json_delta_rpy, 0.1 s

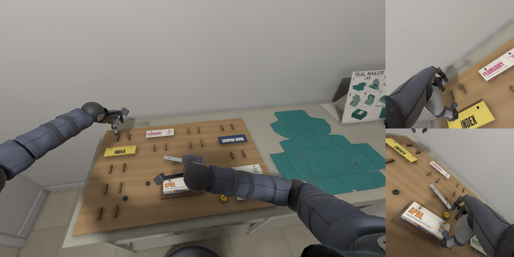R 416 -32 975, 1 -1 -100, 100 0 1, 37, tips 15 11 113, 15 82 114, 6 43 74, -10 40 66, -21 39 60. L 699 270 985, 0 -1 -100, -100 0 0, 37, tips 15 -11 113, 15 -82 114, 6 -43 75, -10 -40 66, -22 -39 59. Base. Camera 129 -9 1550, 67 -9 -73, -13 -99 0

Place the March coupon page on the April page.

{"right": {"position": {"x": 1.9, "y": -22.5, "z": -1.9}, "rotation": {"roll": 0.1, "pitch": 0.4, "yaw": -0.5}, "grip": 0.39}, "left": {"grip": 0.38}}
